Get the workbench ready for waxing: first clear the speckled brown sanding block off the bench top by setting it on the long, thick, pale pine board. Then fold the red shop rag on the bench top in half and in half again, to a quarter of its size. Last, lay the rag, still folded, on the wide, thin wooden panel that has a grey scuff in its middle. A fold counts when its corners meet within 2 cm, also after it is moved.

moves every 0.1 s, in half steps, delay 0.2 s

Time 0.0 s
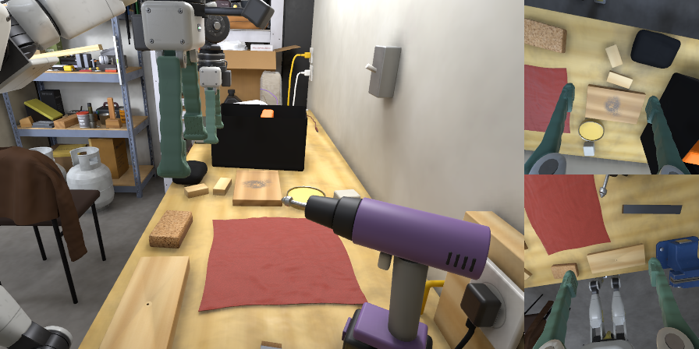C523 R480537351500600500500500400124e433449297 L475562459500600500500500600124e428466510

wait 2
Re509514496
Re516524492
R500502500500500500471e514522493
R498504505500496500500
R495510512500490500500
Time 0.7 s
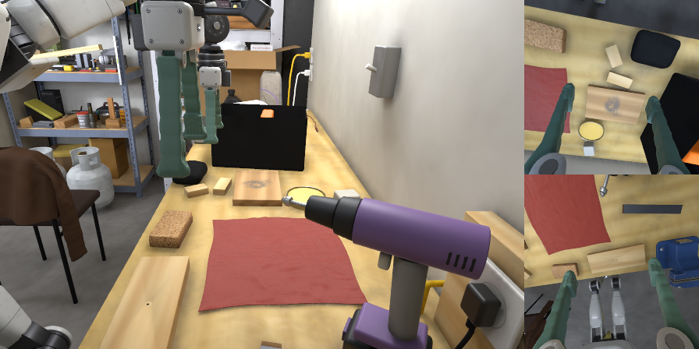C523 R480537352500600500500500400124e435452295 L475562459500600500500500600124e428465510

R490518525502482499500e497494508
R486528536504474500500e494488514
R483532542504468500500e501496515
R482536545504464498500
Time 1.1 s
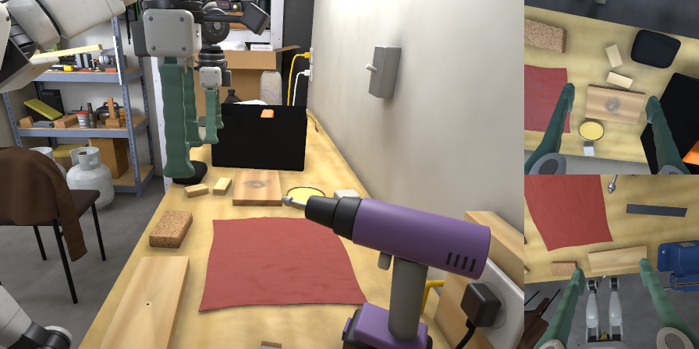C523 R479540355500600501511501401095e435452298 L475563459500600500500500600124e428466510

R483538546505464497500
R481538547505464497500
R481536547505464497500
R481536547505464497500
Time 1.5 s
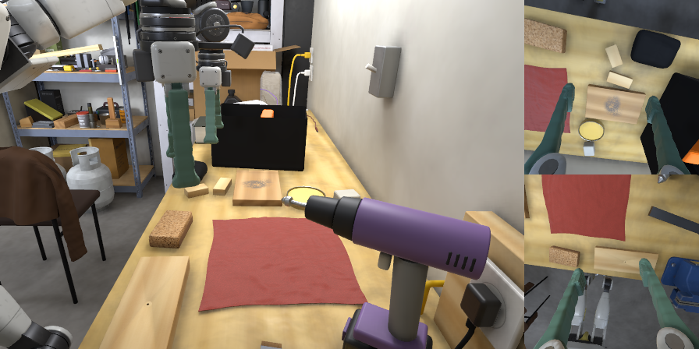C523 R475548365501600504537504407095e438455301 L475563459500600500500500600124e428466510

R483536546505464497500
R483536546505464497500
R481538547504464498500
R481538547505464496500
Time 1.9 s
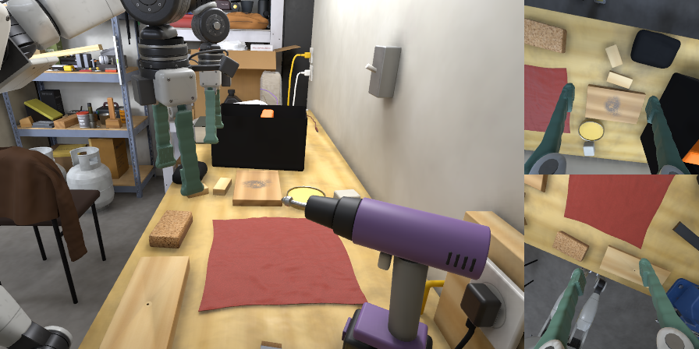C523 R471556376501600508561505421095e441459306 L475562459500600500500500600124e428466510

R481538547505464496500
R483536546505464496500
R483536546505466496500
R481538547505466496500
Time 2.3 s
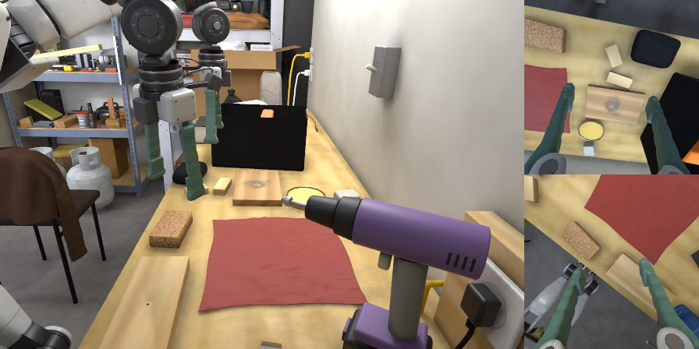C523 R466565387501599511581506442095e443463313 L475562459500600500500500600124e428466510

R481536547504464494500
R481538547505464493500
R481546547505466493500e506522535
R481556547505468496500e505524542
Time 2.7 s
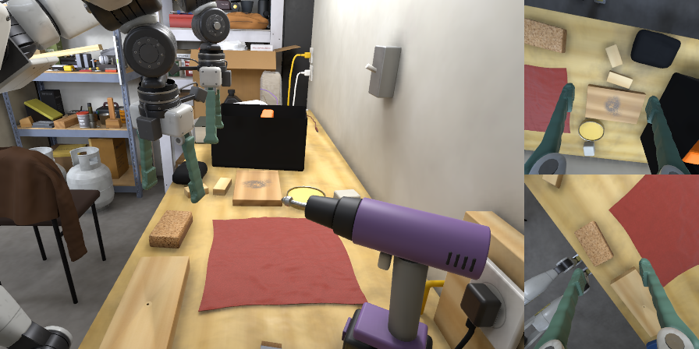C523 R462573397502599514594503466095e445468320 L476562459500600500500500600124e428466510

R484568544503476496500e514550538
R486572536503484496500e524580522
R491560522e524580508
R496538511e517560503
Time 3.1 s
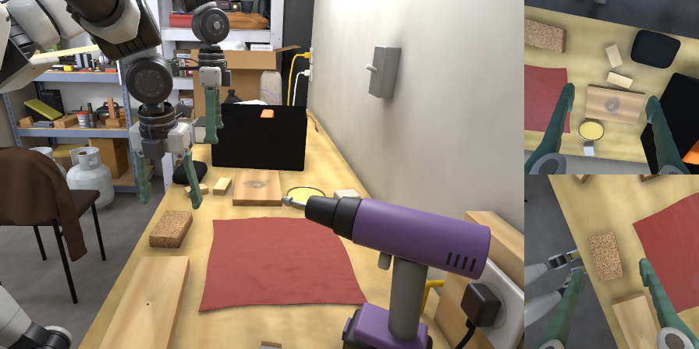C523 R458587407502599516599501487095e448479329 L475562459500600500500500600124e428466510

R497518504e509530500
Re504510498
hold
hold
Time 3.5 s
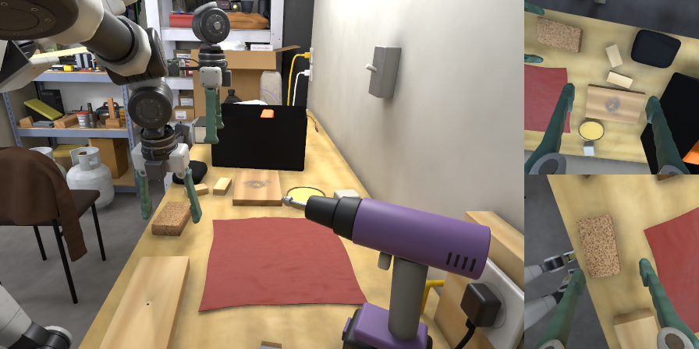C523 R457594409502599517599500489095e450488329 L475563459500600500500500600124e428466510

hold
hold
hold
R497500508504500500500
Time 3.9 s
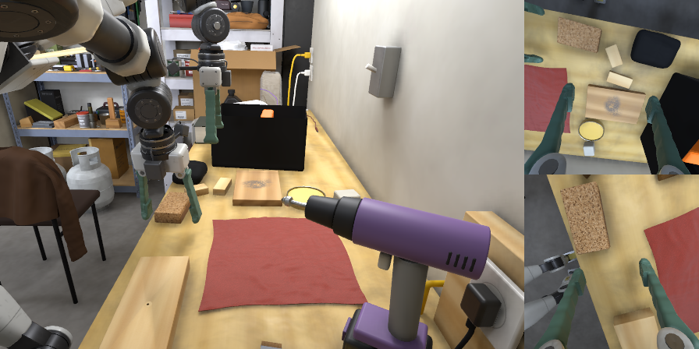C523 R457594409502598517599500489095e450488329 L476562459500600500500500600124e428466510

R493500517508500498500
R488502530514500497500
R483504542521502498500
R479508553523502498500
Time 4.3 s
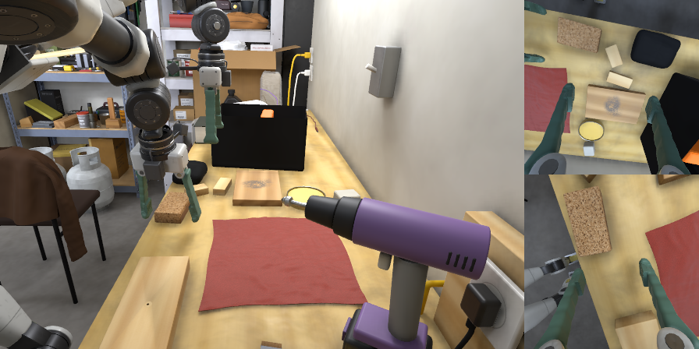C523 R456594412503598522599500489095e451490327 L475562459500600500500500600124e428466510

R483512555523502498492
R489522550515502499500e502530508
R499530538506500499500
R502528528504500498500
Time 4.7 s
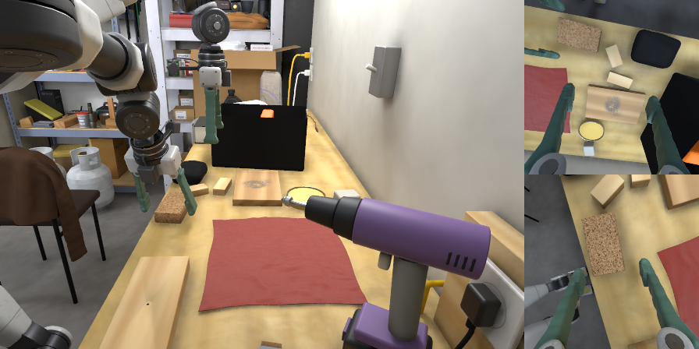C523 R452596423505593537599500487089e452497327 L475562459500600500500500600124e428466510

R500522518
R502510508
hold
hold
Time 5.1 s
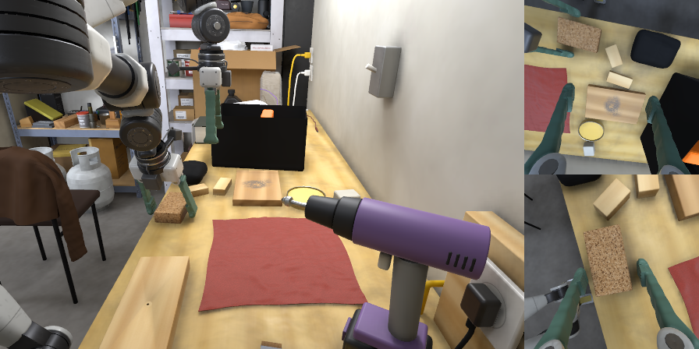C523 R453602429505592539599500487087e451501330 L476563459500600500500500600124e428466510

R498500501500500500460
R500500500500500500460
R500500500500500500460
hold
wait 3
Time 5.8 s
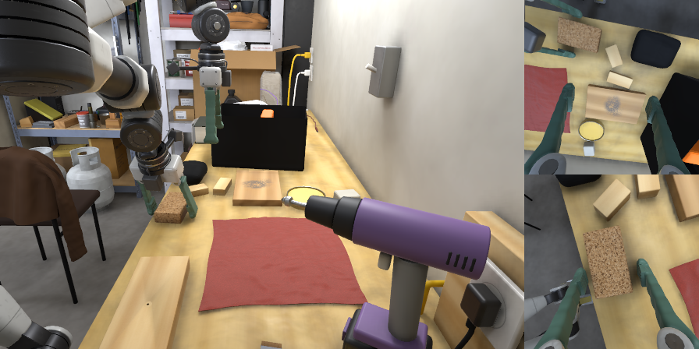C523 R453602429505592539599500487087e451501330 L475562459500600500500500600124e428466510

R500500500500500500460
R500500500500500500460
R500500500500500500460
R500500500500500500490
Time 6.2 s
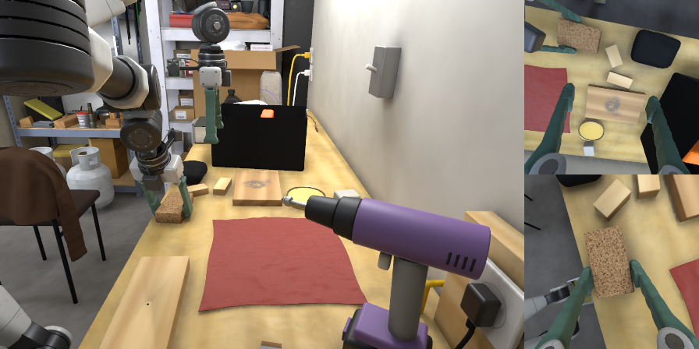C523 R453602429505592539599500487061e451501330 L475562459500600500500500600124e428466510

R500500500500500500490
R500498500500500500490
R500488496
R502474490
R504456480
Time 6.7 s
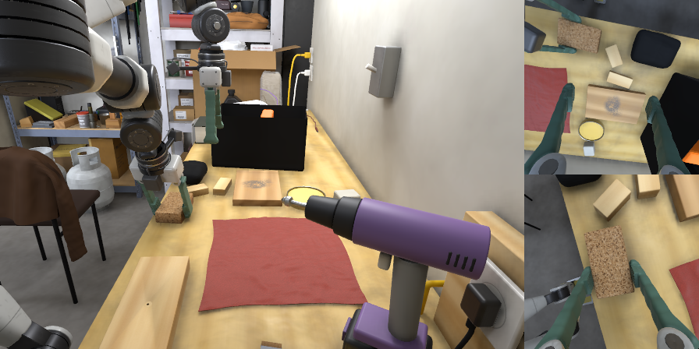C523 R453601429505592539599500487061e452500330 L475562459500600500500500600124e428466510

R504442476
R501448479e498458479
R500466487
R500484496
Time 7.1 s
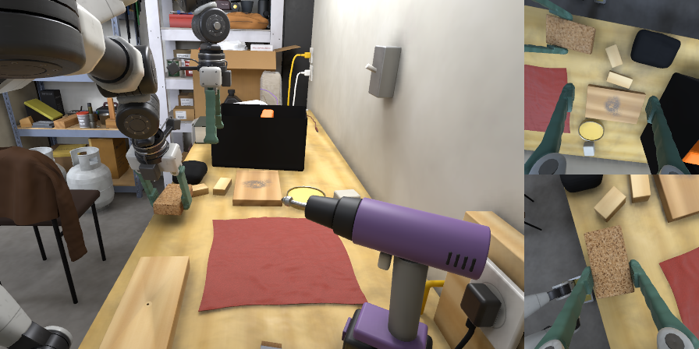C523 R453591425506592539599499487061e452493324 L475562459500600500500500600124e428466510

R502496499
hold
hold
R503500488
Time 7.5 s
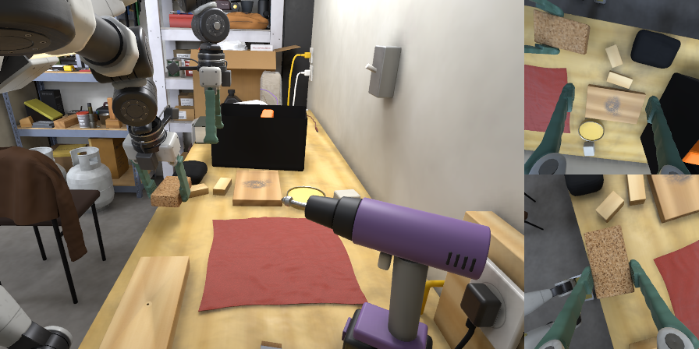C523 R453588424505592539599500487061e451491324 L475563459500600500500500600124e428466510

R504500471500498500500
R505500446500496500500
R507500423499494503500
R511500408499494503500e497492412
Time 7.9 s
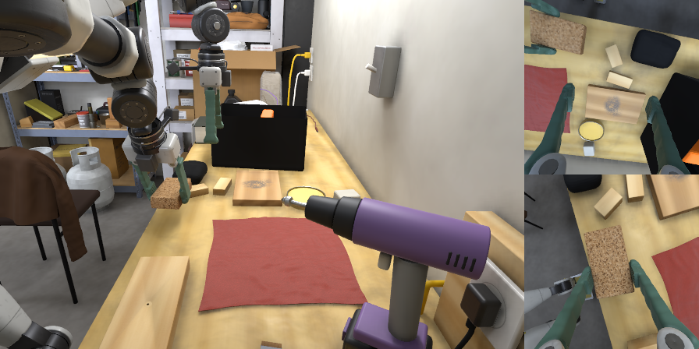C523 R454588419505592539599500488061e452491317 L475562459500600500500500600124e428466510

R512500401500494500500e491488404
R511500399500494500500e485490401
R510502397498494501500 L500500500500500500460
R513498398498494501500 L502500495500504500460
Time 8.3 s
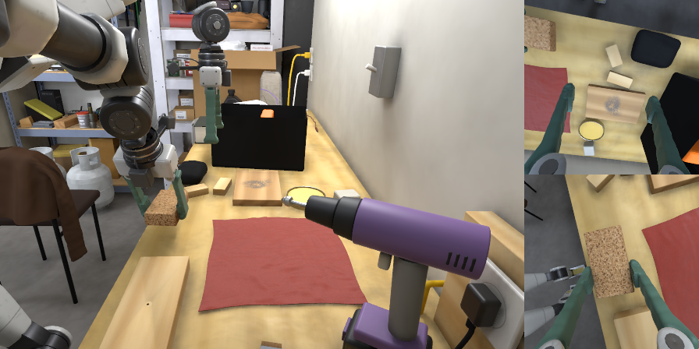C523 R456588398503592539600500492061e450490296 L475563459500600500500500600124e428466510

R512502396498492501500 L500506491498510501460
R513500398500492500500e464496408 L503508483497518499460
R513500398500494500500e461492412 L504512476497526499460
R511500399500494500500e455496417 L504514471497530499460
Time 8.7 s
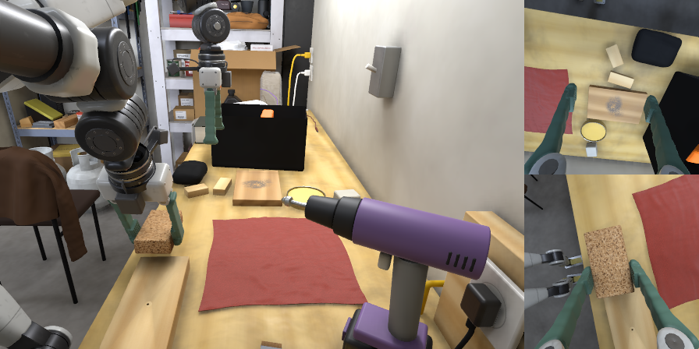C523 R459588375501592539600500498061e443490274 L476563458500600499505501600105e428466510

R512502401500494500500e453502423 L507516468495532498460
R509514413498494501500e464506440 L506516466495536498460
R508524434e475512459 L506516466495536498465
R507526463e490510480 L507516468495534498500
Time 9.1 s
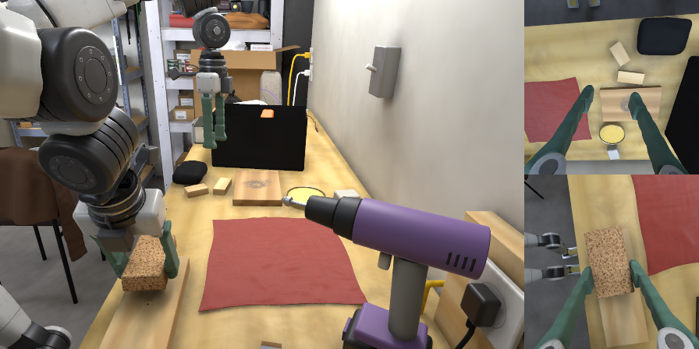C523 R461589353499592540600500502061e434490257 L477567451500600496529504596048e431467506

R503526488 L506518471495532498500
R501516497 L503510483496520497500
L502502495
R498502501
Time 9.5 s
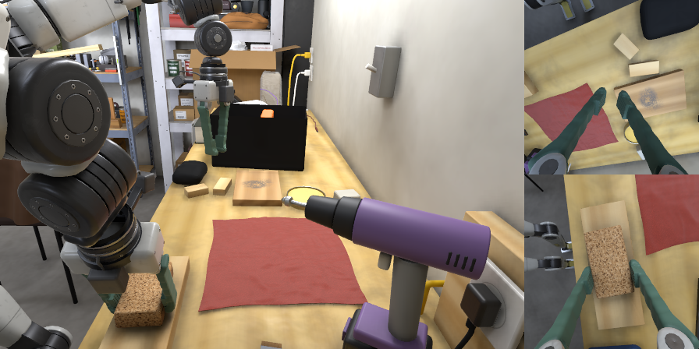C523 R462594346499592539600500503061e432492255 L478570444500600493552506585020e433469504

hold
R500502500500498500527 L499502498500502500500
L502508486497514499500
R501500502500500500500 L505512473496528497500
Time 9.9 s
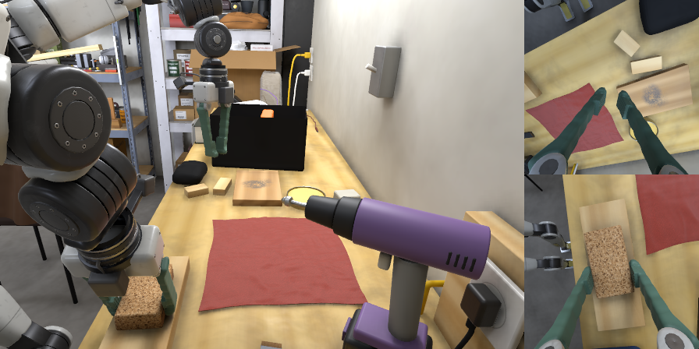C523 R462594346499592539600500503061e432492255 L478570444501600492553506585020e434469504

R501488502 L507516468496534497500
R501472502 L507516465496534495500e512502479
R506454504498500501500 L506516466496534495500
R519446506496500500460 L504514467496536495500
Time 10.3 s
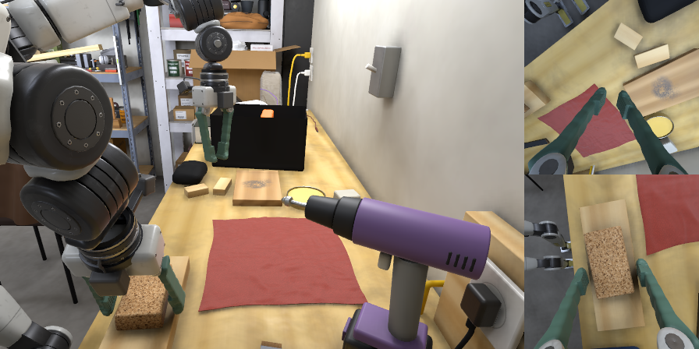C523 R462593346499592539600500504088e432491255 L479573438500599490569507572020e436470500

R552462519488500499460 L507516468496536495500
R579490530480500501460e555468598 L507518468495534494500
R591508536478500500460e558472614 L508518467493534495500
R585520532479500499460 L507516470495534494500
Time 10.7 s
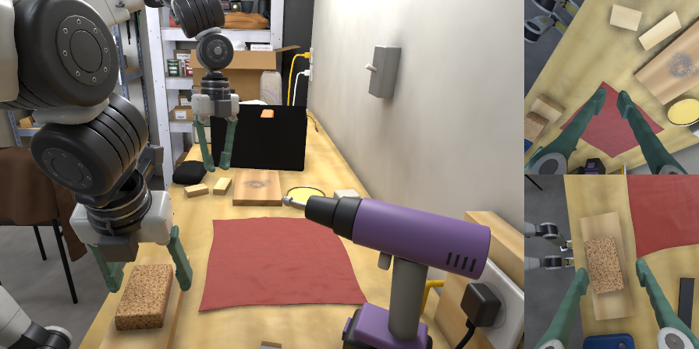C523 R470584349499594533600500504072e438484266 L480576431500599487586506550020e439472496

R554540518486500498469 L505516469495534494500
R523556506 L505514464495534494500e510504480
R508552498 L505522464495532494500e510504480
R503536496 L507534468496530493500e514518482
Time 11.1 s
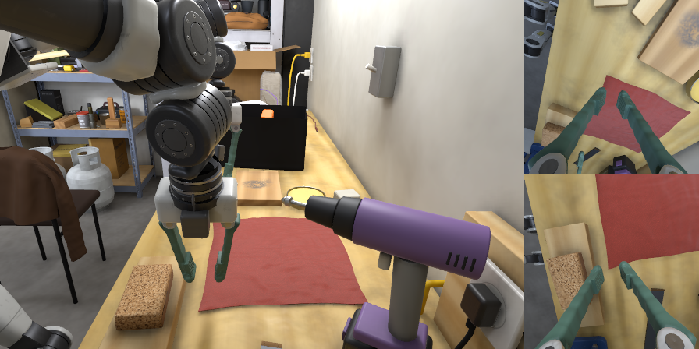C523 R484590355498598521600501504020e446486283 L482580424500598482597504525020e441473492

R500518500499500498500 L505556478497522495500e518536487
L502568490498512496500e517540489
L500556496499506498500e513530494
L499536498
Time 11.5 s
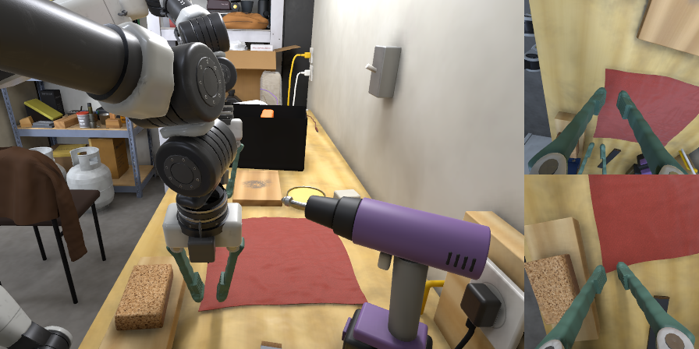C523 R485597355499598521600500504020e447488284 L483590418501598480600501506020e445480488

L500516500
hold
hold
L500500500
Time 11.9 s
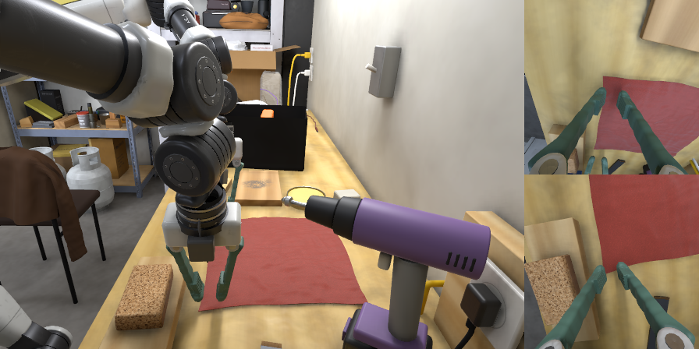C523 R485597355499598521600500504020e447488284 L483597417501598480600500504020e446483487

R500502500 L500502500
R501510502 L500508500
R500518504 L499516503
R498526505 L497526504
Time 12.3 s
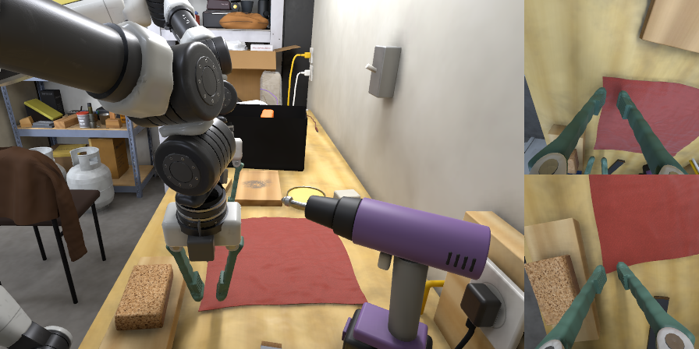C523 R485597355499598521600500504020e447489284 L483597417501598480600500504020e446483487

R498528505 L497530504
R498526505 L499526503
R498520505 L499520503
R499512503 L498510501
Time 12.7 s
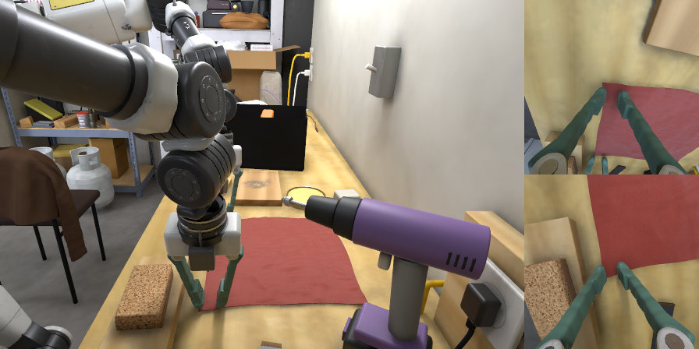C523 R485603356499598521600500504020e448493286 L482603418501598480600500504020e447487487

hold
hold
R501512502501500502490 L499510503498500501490
R501512502501500502490 L499510503498500501490
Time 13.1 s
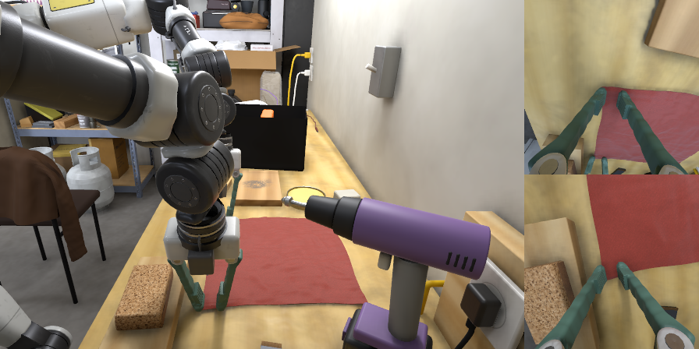C523 R485603356500598521600500504019e448493286 L482603418501598480600500504020e447488487

R499512503500500500490 L499512503500500500490
hold
hold
hold
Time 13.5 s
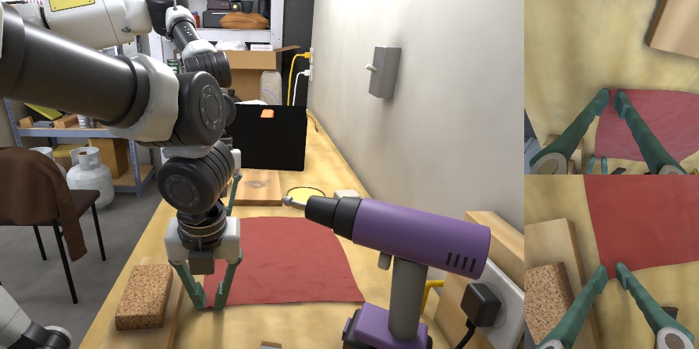C523 R485604357500598520600499504008e448493286 L482604418501598479600500504009e447488488

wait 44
R501510497501500502495 L501510502501500502495
L501510502501500502495
L501510502500500500495
hold
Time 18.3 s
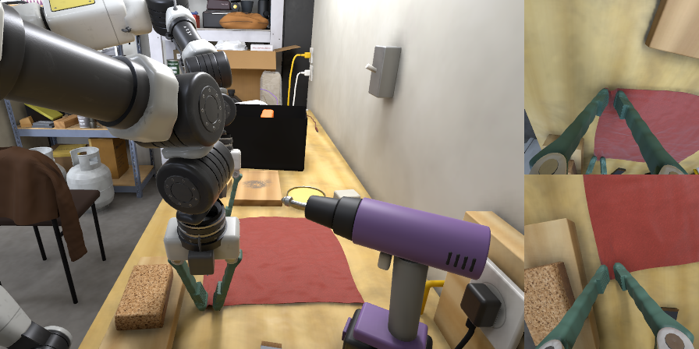C523 R485604357499598521600500504008e448494286 L482604418501598479600500504008e447488487

R500506500 L500506500
hold
hold
hold
hold
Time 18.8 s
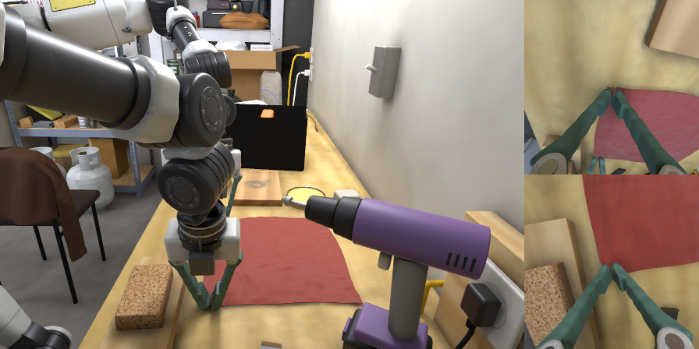C523 R485604357499598521600500504001e448494286 L482604418501598479600500504002e447488488

R500494500 L500492500
R500478500 L500476500e496476502
R500452500 L499454503
R496432502499500498500e492452493 L497434504
R491422504500500496500e486446489 L492420506501500497500
